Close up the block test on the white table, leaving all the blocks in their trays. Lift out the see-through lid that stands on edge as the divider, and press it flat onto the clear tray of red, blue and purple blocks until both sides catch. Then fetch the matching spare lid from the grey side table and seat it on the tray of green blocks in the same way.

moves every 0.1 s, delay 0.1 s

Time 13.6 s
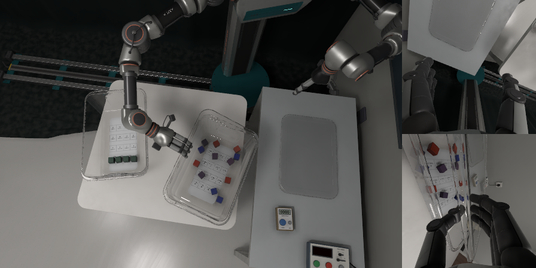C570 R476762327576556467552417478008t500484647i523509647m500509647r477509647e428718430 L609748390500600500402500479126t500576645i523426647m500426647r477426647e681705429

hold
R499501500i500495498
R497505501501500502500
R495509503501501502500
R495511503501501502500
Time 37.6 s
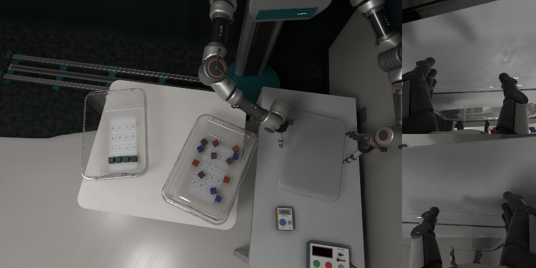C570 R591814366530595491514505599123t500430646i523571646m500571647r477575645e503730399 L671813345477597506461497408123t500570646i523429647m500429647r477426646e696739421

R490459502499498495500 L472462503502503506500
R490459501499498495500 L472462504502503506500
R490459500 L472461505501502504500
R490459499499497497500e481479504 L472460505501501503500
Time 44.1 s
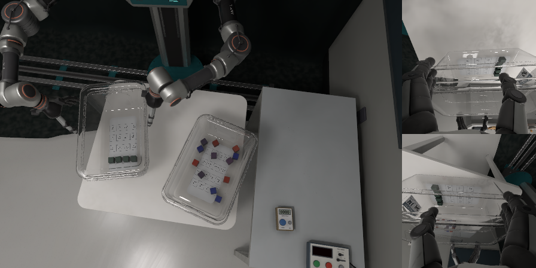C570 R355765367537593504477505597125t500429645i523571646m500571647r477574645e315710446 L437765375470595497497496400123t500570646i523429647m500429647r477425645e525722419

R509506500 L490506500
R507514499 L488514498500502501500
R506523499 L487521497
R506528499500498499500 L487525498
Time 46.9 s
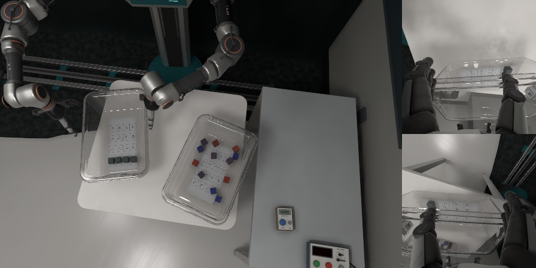C570 R349774368518598502474503597126t500424645i523574647m500574647r477574647e315709446 L437774377482598498495498400126t500576645i523426647m500426647r477425647e520723418

R519493496499499509500 L479493496501499492500
R521497498499500509500 L477497496501499491500
R519503501499500507500 L480503497500499493500
R512508501499500505500 L487508499500500495500
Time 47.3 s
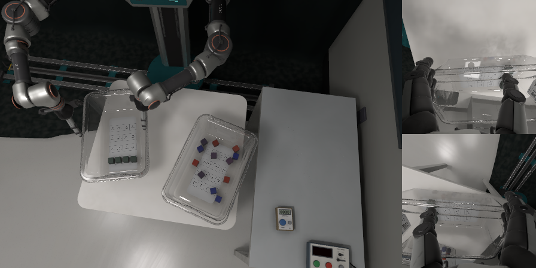C570 R356773367507600501474501596126t500424645i523574647m500574647r477574647e319706443 L429773376492600500496499400126t500576645i523426647m500426647r477426647e508719417

R506510500 L495510500500500497500
R502510500500500501500 L499511500
R500510501 L501511500r500501500
R500513500 L501513499
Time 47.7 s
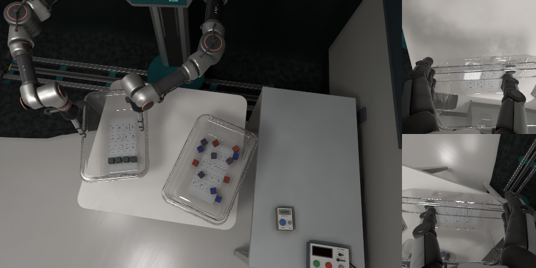C570 R359776367503600500474501596126t500424645i523574647m500574647r477575646e321707441 L427776376496600499496499400126t500577645i523426647m500426647r477425646e501719417

R500515499 L500515498
R500515499 Lt500498501
Lr500502501
Rr500496502 Lt500497501r500502501
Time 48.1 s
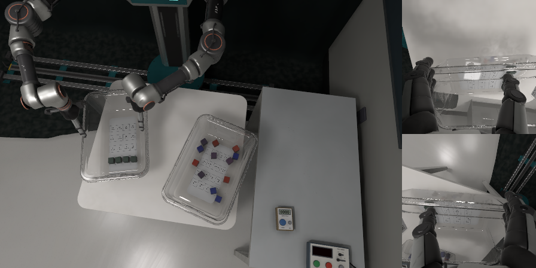C570 R359776368504600500474501597126t500423645i523574647m500574647r477577645e321707441 L427776376495600500496500400126t500577644i523426647m500425646r477425646e501720417

hold
Rt500502501r500495503 Lt500496502r500503502
Rr500494503
R499512499r500493503 L500512498
R499502499 L500503498t500496502m500502501
R498489498t500503501r500492503 L500489498t500496502r500504501
R496472498 L504472499t500496502
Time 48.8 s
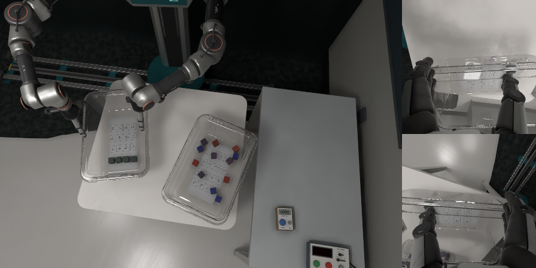C570 R359775368503600501474500597126t500424645i523574647m500574647r477574647e321707441 L427775376496600500496500400126t500576645i523426647m500426647r477426647e502719417

R492457499t500501500r500499500 L509457501t500499500m500499500r500501500
R486451501t500499500r500503499e496474505 L515451504t500501499r500498499
R481453499e497477504 L519453504t500502499
R482463497r500503499e498483504 L518463501
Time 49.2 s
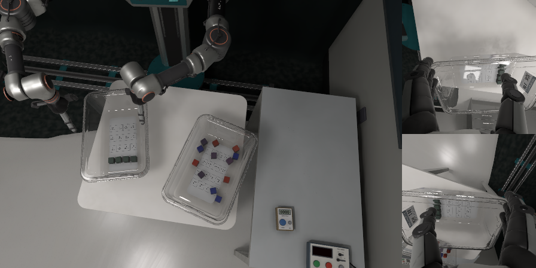C570 R353754367503600500474501596126t500425645i523574647m500574647r477572647e319697443 L433754377496600499496499400126t500574645i523426647m500426647r477427647e508708416

R485474497 L514474500r500499500
R491486498 L508486500
hold
hold
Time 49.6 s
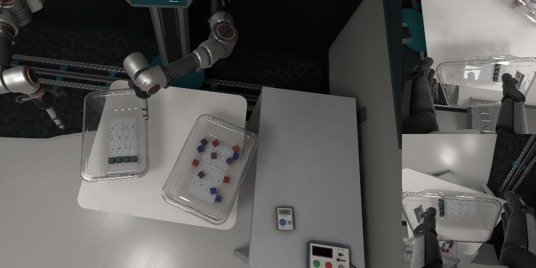C570 R348747366503600500474501596126t500424645i523574647m500574647r477573647e318693444 L437747377496600499496499400126t500575645i523426647m500425647r477426647e511705416

hold
hold
hold
hold
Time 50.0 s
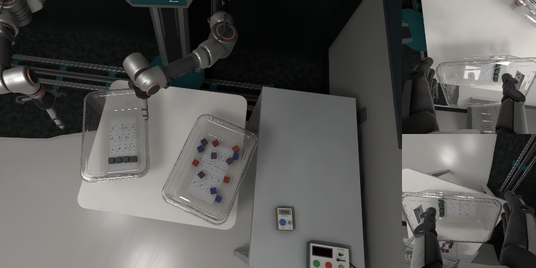C570 R348747366503600500474501596126t500424645i523574647m500574647r477573647e318693444 L437747376496600500496499400126t500575645i523426647m500425647r477426647e511705416

R500501500 L501501500
L501501500
hold
hold
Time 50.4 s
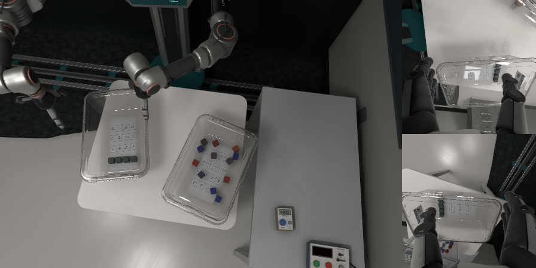C570 R349747366503600500474501596126t500424645i523574647m500574647r477573647e318693444 L438747377496600500496499400126t500575645i523426647m500425647r477426647e511705416

hold
hold
hold
hold
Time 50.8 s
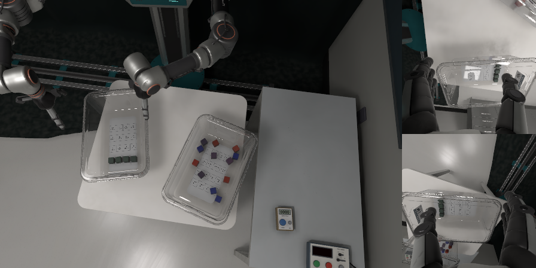C570 R349747366503600500474501596126t500424645i523574647m500574647r477573647e318693444 L438747377496600499496499400126t500575645i523426647m500425647r477426647e511705416

hold
hold
hold
hold
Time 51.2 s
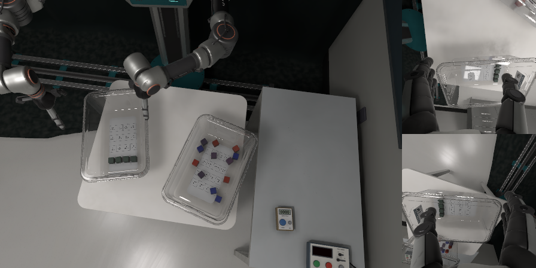C570 R349747366503600500474501596126t500424645i523574647m500574647r477573647e318693444 L438747377496600500496499400126t500575645i523426647m500425647r477426647e511705416

done
